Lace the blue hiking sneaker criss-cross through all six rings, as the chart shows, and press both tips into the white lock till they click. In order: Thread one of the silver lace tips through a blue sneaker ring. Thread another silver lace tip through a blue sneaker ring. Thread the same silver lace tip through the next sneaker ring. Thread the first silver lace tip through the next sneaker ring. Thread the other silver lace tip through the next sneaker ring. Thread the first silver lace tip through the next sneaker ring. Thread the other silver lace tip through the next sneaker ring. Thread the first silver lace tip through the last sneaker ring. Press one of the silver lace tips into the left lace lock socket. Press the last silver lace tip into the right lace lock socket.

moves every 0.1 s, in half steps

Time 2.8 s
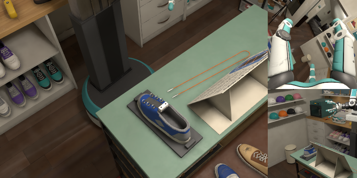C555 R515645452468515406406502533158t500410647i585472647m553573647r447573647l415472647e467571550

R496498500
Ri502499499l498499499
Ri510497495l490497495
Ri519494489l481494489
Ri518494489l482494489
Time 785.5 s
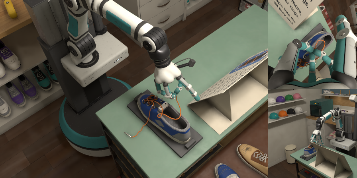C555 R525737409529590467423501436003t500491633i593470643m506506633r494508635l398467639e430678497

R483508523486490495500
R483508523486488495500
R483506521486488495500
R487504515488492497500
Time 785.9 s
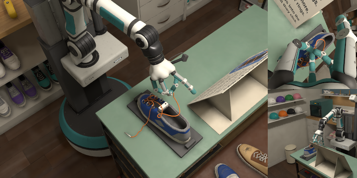C555 R522739413535585461428498431003t500491633i593470643m506506633r494508635l398467639e423676505

R491502511492496498500
hold
hold
hold
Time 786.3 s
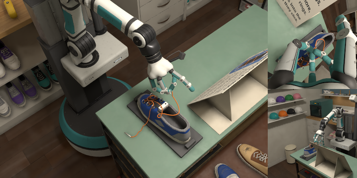C555 R521740415537583458430495429003t500491633i593470643m506506633r494508635l398467639e420676507

hold
hold
R494500498498500496500
R490502495495502490500
R485502489491504484500
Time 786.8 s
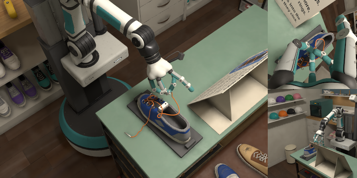C555 R520740414539581456429496429003t500491633i593470643m506506633r494508635l398467639e419676508

R483504483487506481500
R481506481485506477500
R481506483487506477500
R483508485491504484500
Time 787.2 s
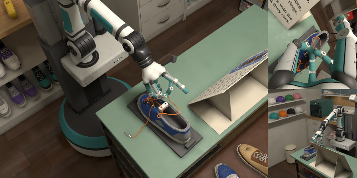C555 R517741410549569447426501433003t500491633i593470643m506506633r494508635l398467639e414676512

R487510489493502490500
R491510490
R494508492
R494506496
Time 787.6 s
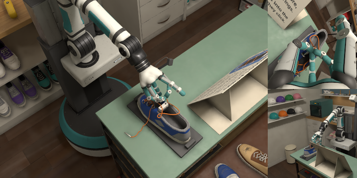C555 R516744408552565444425502433003t500491633i593470643m506506633r494508635l398467639e414676512

R496504498
hold
hold
hold
R496500500
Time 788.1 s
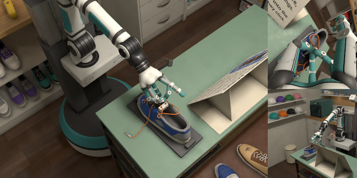C555 R515744408552565444425502433003t500491633i593470643m506506633r494508635l398467639e414676512

R496502502502498498500
R494504502502494498500
R494504502504494500500
R494506502504494502500
